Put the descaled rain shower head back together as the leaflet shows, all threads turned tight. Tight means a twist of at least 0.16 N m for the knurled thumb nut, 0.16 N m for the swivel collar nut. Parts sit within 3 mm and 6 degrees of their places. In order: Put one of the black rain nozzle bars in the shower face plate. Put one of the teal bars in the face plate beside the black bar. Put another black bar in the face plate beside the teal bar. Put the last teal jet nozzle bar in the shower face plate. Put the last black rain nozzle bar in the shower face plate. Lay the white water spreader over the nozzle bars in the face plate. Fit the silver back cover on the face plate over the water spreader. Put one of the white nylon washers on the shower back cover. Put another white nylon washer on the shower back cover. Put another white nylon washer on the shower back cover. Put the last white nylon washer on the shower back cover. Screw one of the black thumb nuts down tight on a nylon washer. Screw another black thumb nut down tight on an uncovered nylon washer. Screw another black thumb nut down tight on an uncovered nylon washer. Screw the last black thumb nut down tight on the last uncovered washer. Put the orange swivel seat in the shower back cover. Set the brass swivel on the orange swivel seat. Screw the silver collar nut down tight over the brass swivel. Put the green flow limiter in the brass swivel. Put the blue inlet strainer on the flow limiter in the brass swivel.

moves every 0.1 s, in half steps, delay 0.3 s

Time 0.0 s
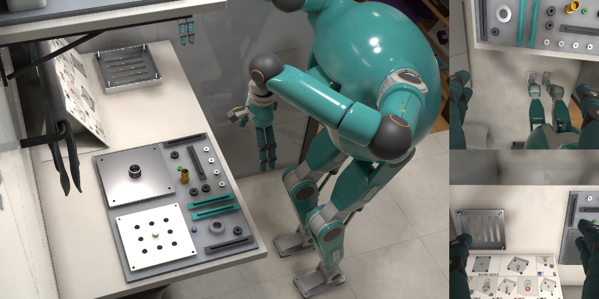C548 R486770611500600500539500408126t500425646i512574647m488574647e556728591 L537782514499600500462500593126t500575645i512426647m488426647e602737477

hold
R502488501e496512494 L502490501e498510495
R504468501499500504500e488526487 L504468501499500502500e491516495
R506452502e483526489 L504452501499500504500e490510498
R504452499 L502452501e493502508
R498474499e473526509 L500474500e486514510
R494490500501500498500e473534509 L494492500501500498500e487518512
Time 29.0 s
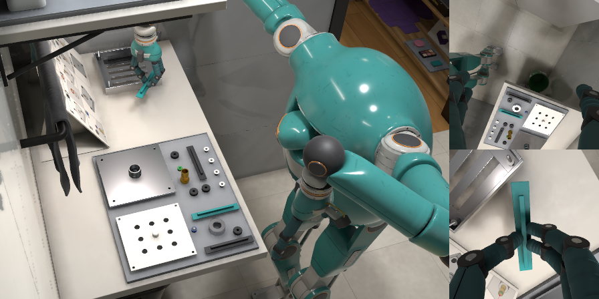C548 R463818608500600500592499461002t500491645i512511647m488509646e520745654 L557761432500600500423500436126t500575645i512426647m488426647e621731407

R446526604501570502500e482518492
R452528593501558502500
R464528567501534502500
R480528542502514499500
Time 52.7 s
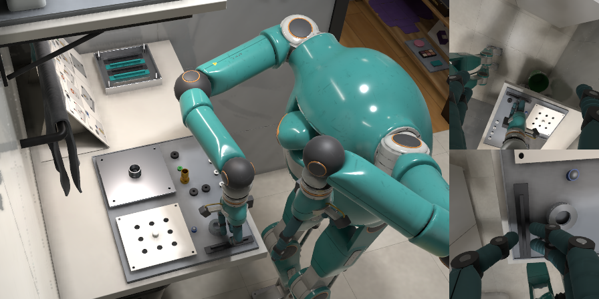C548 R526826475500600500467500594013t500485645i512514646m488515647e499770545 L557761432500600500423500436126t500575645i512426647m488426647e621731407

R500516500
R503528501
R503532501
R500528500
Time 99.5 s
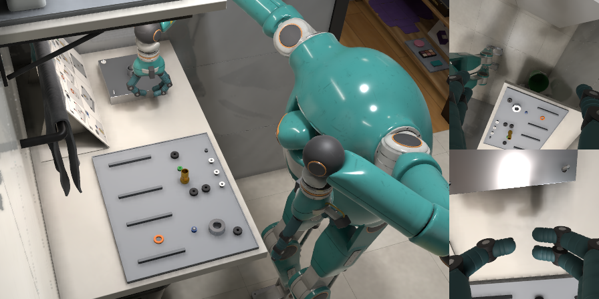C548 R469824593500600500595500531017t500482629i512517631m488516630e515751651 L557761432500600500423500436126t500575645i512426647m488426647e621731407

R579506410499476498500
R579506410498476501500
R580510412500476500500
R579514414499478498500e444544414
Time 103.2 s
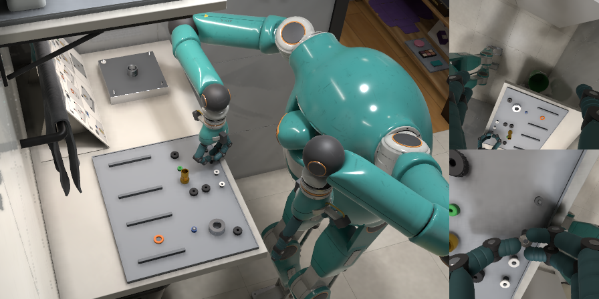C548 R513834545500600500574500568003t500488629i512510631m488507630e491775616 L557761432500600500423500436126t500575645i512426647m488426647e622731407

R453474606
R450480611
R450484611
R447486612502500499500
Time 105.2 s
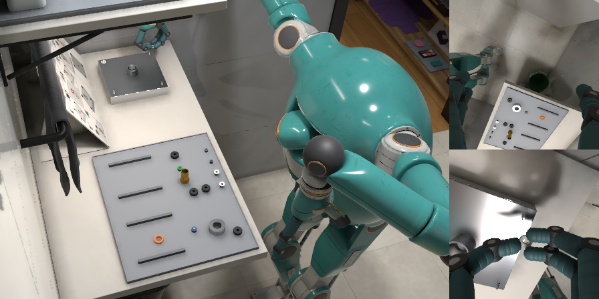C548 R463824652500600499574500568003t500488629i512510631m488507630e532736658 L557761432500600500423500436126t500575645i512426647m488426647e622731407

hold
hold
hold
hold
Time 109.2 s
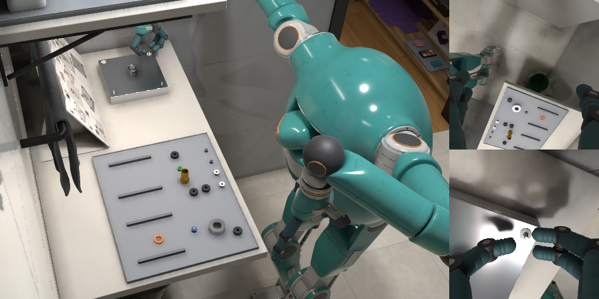C548 R461829652500600500573500568017t500482630i512517631m488517631e529740658 L557761432500600500423500436126t500575645i512426647m488426647e622731407

R550492391499496498500
R551496388499494498500
R552498390
R550498391498496501500
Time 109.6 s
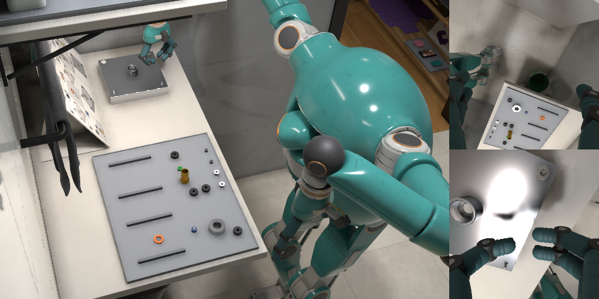C548 R470824633500600501572500570018t500482630i512517631m488517631e533734658 L557761432500600500423500436126t500575645i512426647m488426647e622731407

R550500391497496499500
R552502390499494498500
R550502391
R550502389500496500500e434550474
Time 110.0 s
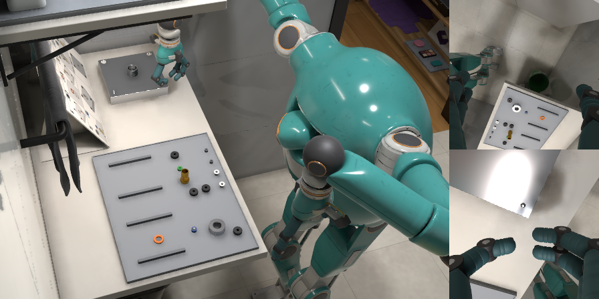C548 R481824609500600500569500572018t500482630i512517631m488517631e532735657 L557761432500600500423500436126t500575645i512426647m488426647e621731407

R550504391498496501500e426554462
R551502388498494501500e420560447
R552506390499496498500
R550504391499496498500
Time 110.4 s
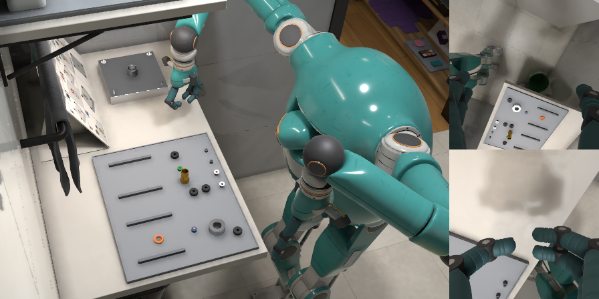C548 R494824582499600500566500575018t500482630i512517631m488517631e516748651 L557761432500600500423500436126t500575645i512426647m488426647e621731407

R552510390499496498500
R550510391500496500500
R551514393500496500500e438552372
R550518395500496500500e453544370
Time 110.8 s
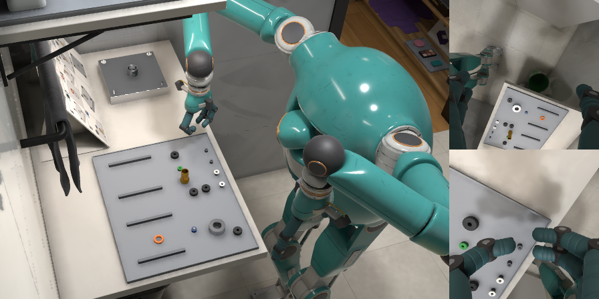C548 R505825559500600500563500578018t500482630i512517631m488517631e498763633 L557761432500600500423500436126t500575645i512426647m488426647e622731407

R539522417500496500500
R527522442
R515518471
hold
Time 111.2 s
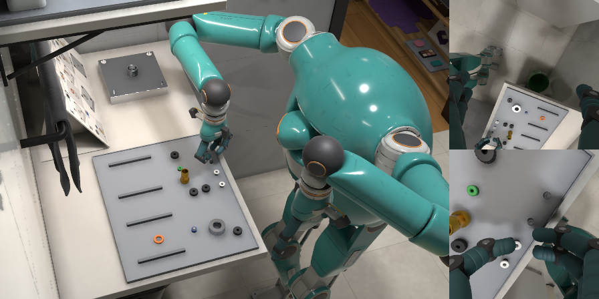C548 R514828539500600501561499579018t500482630i512517631m488517631e489771612 L557761432500600500423500436126t500575645i512426647m488426647e621731407

hold
R501500502
R500502500
R500514500
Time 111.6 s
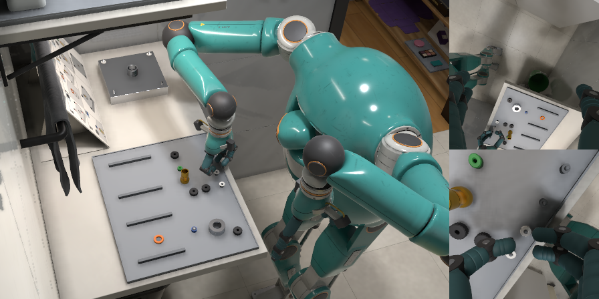C548 R517831534500600501561499579018t500482630i512517631m488517631e487775602 L557761432500600500423500436126t500575645i512426647m488426647e622731407

R503528501
R503534501
R500530500498500501500
R500516500
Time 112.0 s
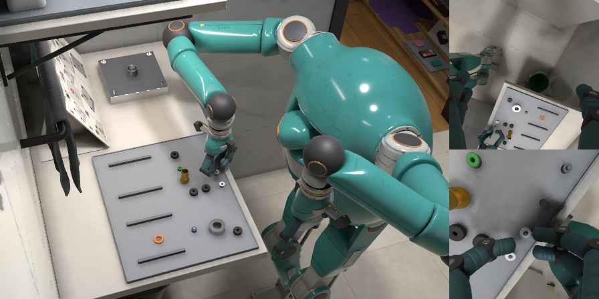C548 R517833534500600501561499579018t500482630i512517631m488517631e487776603 L557761432500600500423500436126t500575645i512426647m488426647e622731407

R500504500
hold
hold
Rt500506500i500495500m500495500
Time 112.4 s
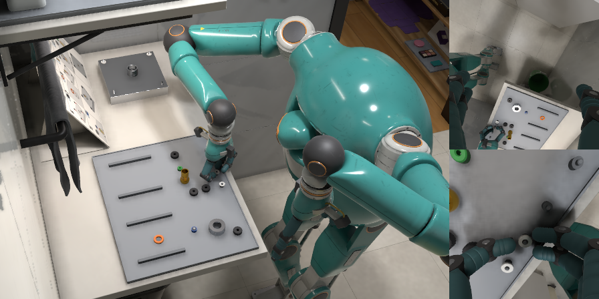C548 R517838534500600500561500579018t500482630i512517631m488517631e488779603 L557761432500600500423500436126t500575645i512426647m488426647e622731407

hold
Ri500495500m500495500
Rt500503500i500495500m500495500
Rt500498500i500495500m500495500
Ri500500499m500495500
Ri500501499m500495499
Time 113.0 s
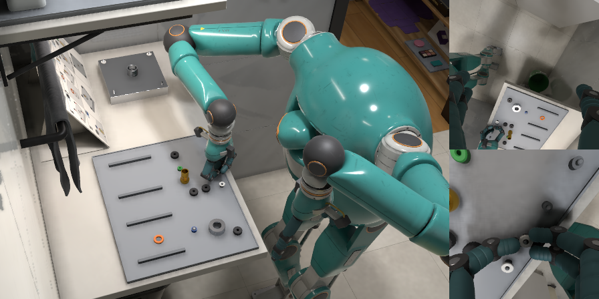C548 R517838534500600500561500579008t500487630i512513631m488512631e488779603 L557761432500600500423500436126t500575645i512426647m488426647e622731407

Rt500503498i500498499m500500499
Ri500497499m500500499
hold
R500496500i500497499
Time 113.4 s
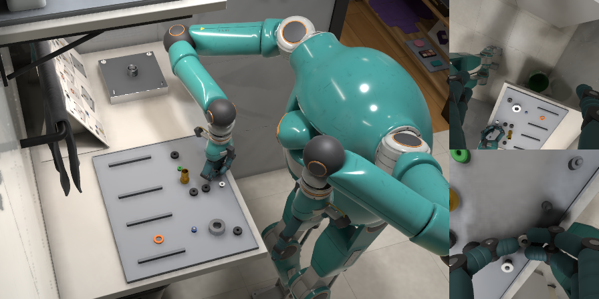C548 R517838534500600500561500579007t500485630i512511631m488507631e488779603 L557761432500600500423500436126t500575645i512426647m488426647e622731407

R500490500
R500480500
R500474500
R487468511
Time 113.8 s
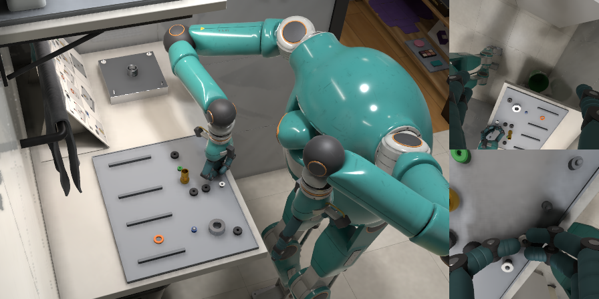C548 R517838534500600500561500579004t500487629i512510630m488507630e488779603 L557761432500600500423500436126t500575645i512426647m488426647e622731407

R463462533
R440460555
R425468572
R415476580
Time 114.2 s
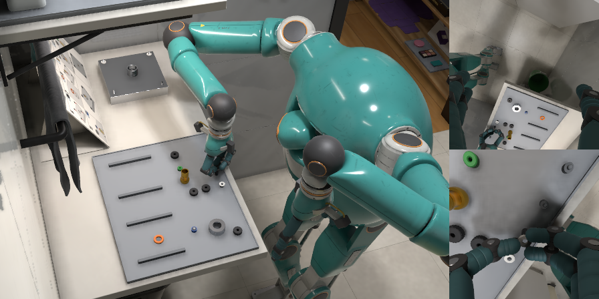C548 R516833535500600500561500579004t500487629i512510631m488507630e488776604 L557761432500600500423500436126t500575645i512426647m488426647e622731407

R412482583
R410484584502500499500
R411486581
R410488584e540462555
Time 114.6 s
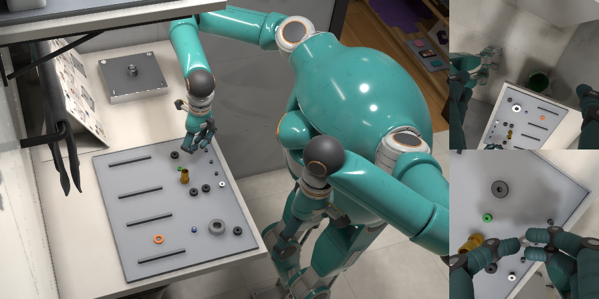C548 R501825549500600499561501579004t500487629i512510631m488507630e493766624 L557761432500600500423500436126t500575645i512426647m488426647e622731407

R410488584t500502500
R410490584i500497499
R410494584
R410496584
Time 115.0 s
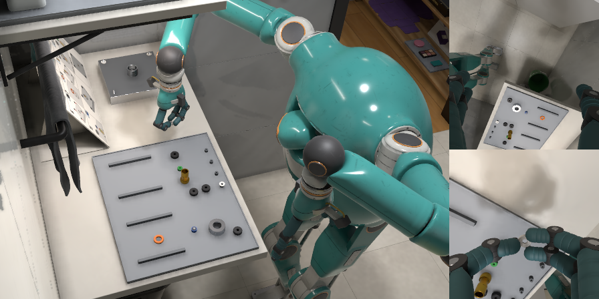C548 R479822569501600500561500579004t500487629i512510630m488507630e504757641 L557761432500600500423500436126t500575645i512426647m488426647e622731407

R410498584
R411502581t500502499m500499500
R410506584i500496498
R423514572t500503499
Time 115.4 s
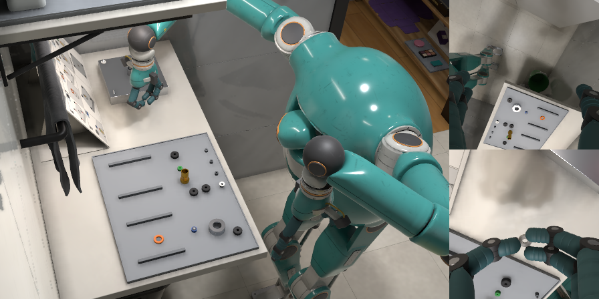C548 R459820587501600500561500579004t500487630i512510631m488507630e507755644 L557761432500600500423500436126t500575645i512426647m488426647e622731407

R442522554t500504498m500499499
R466522530
R485512512t500503498m500499500
hold
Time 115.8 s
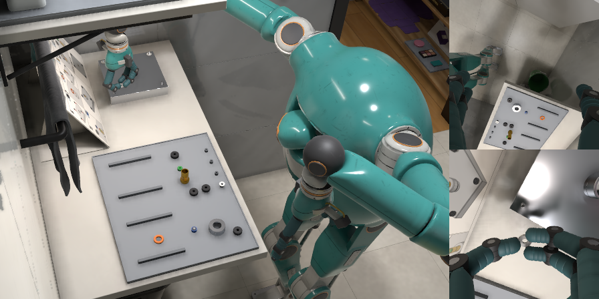C548 R443822602501600500561500579004t500487630i512510631m488507630e506757643 L557761432500600500423500436126t500575645i512426647m488426647e622731407

hold
hold
hold
R500502500
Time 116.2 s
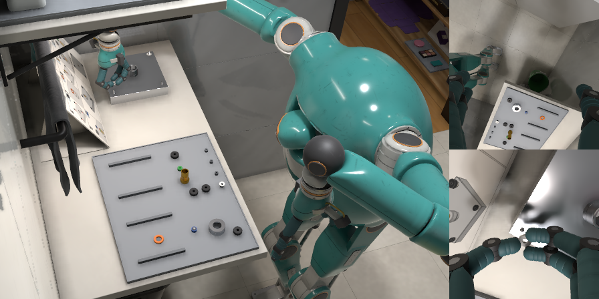C548 R439825606500600500561500580003t500488630i512510631m488506630e504759642 L557761432500600500423500436126t500575645i512426647m488426647e622731407

R499506498
R501510497
R501512497
R499512498
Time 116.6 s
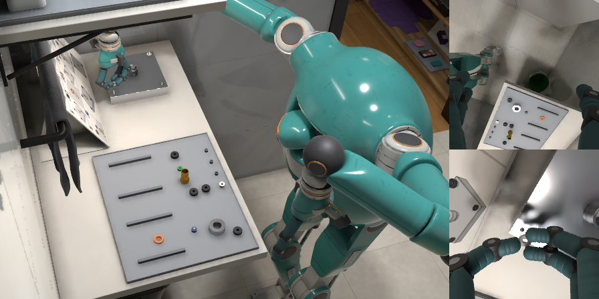C548 R439825606500600500561500580003t500488630i512510631m488506630e504760642 L557761432500600500423500436126t500575645i512426647m488426647e622731407

R499510498
R499510498
R499510498
R500512500
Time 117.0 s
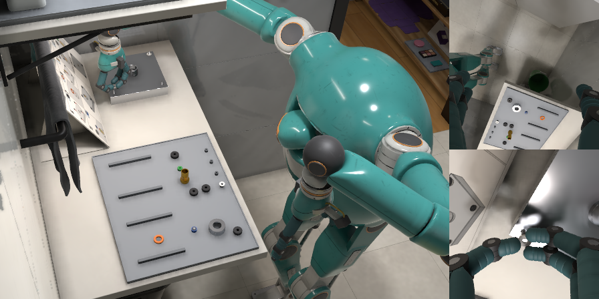C548 R439827606500600500561500579003t500488630i512510631m488506630e504760641 L557761432500600500423500436126t500575645i512426647m488426647e622731407

R500512500
R500512500
R499510498
R500510500
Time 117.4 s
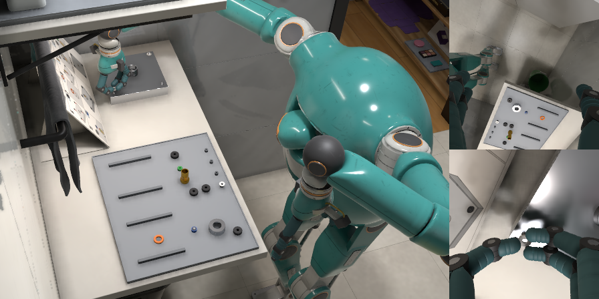C548 R439830606500600500561500579003t500488630i512510631m488506630e504762641 L557761432500600500423500436126t500575645i512426647m488426647e622731407

R500512500
R500510500
hold
hold
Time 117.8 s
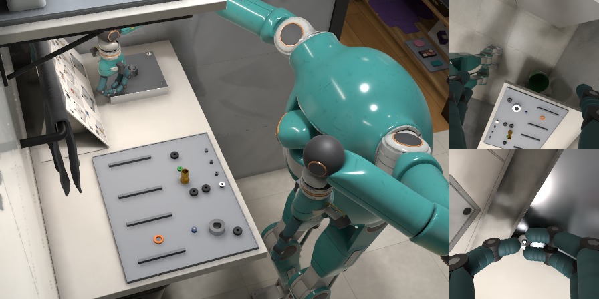C548 R439832606500600500561500579003t500488630i512510631m488506630e504762641 L557761432500600500423500436126t500575645i512426647m488426647e622731407

hold
Rt500501499i500498499m500501500
R500500500500498500500t500500501i500499500m500499500
Rt500498500i500502500m500502500
R500496500500500500500t500497500i500503500m500503500
R500484500t500496499i500505500m500505500
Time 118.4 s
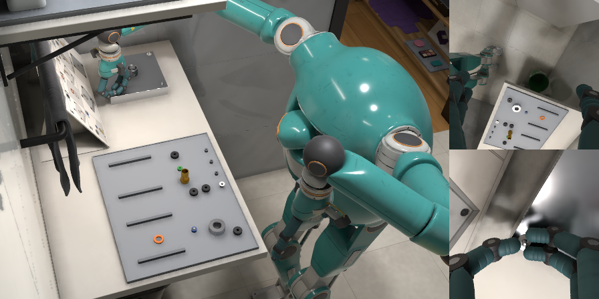C548 R439833606500600500561500579003t500487630i512510631m488506630e504763641 L557761432500600500423500436126t500575645i512426647m488426647e622731407

R505470496500498500500t500496500i500506500m500509501
R523466476500486500500t500497500
R547468454500472500500m500505500
R567474434500462500500e511474511
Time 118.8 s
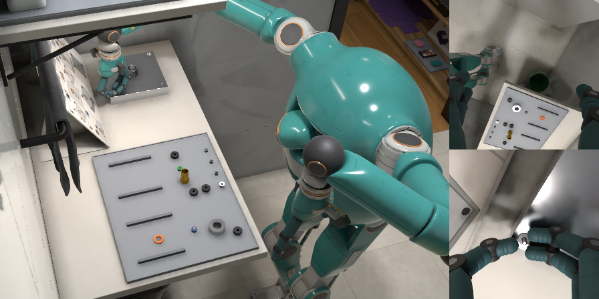C548 R439832606500600500560500580009t500485630i512512631m488509630e504762641 L557761432500600500423500436126t500575645i512426647m488426647e622731407

R579484421499454498500m500501500
R584492417499452498500
R586496416499450498500
R586498416499450498500t500501500
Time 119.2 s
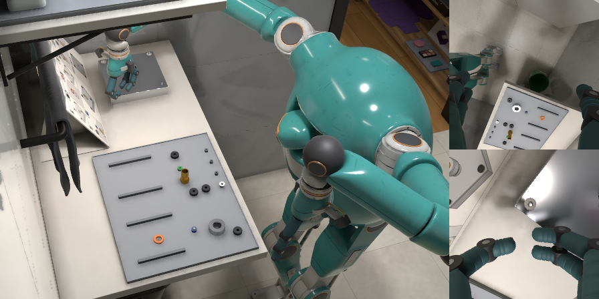C548 R447825597500600500545500589017t500482630i512517631m488516631e506758643 L557761432500600500423500436126t500575645i512426647m488426647e622731407

R585500414499450498500
R582500417499452498500
R585500414499452498500
R583502415497452499500e465518453
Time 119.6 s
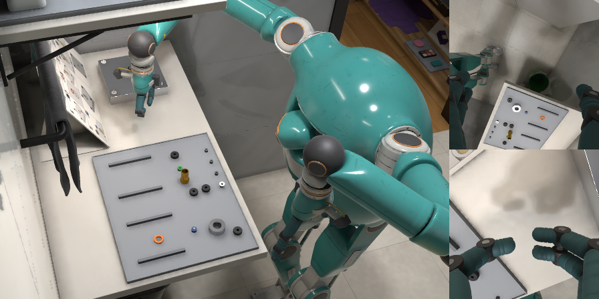C548 R466824579500600501509499600018t500482630i512517631m488516631e505758642 L557761432500600500423500436126t500575645i512426647m488426647e622731407

R584504417499450498500
R586506416500450500500
R584504417500452500500
R584508417499452498500
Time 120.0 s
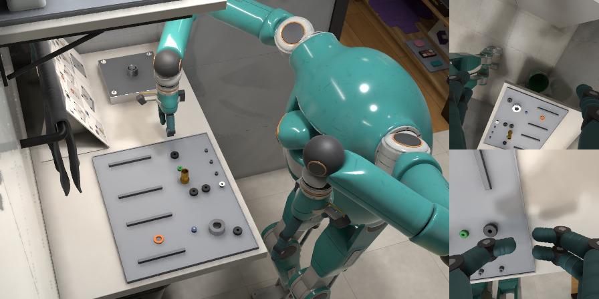C548 R484824561500600500474500596017t500482630i512517631m488516631e498762634 L557761432500600500423500436126t500575645i512426647m488426647e621731407

R584510417499452498500
R584512417499450498500
R579516421500452500500e486524390
R562522438500466500500e494520410
